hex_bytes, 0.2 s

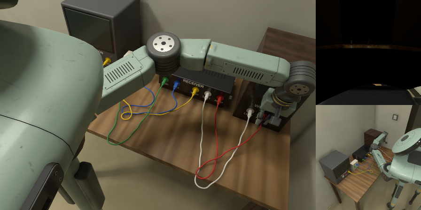R 410 595 478, 9 97 22, 92 1 -40, 12. Base. Camera 1447, 5 75 66, 100 -6 0

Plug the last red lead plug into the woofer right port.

7948097EC800800800FF6800800800
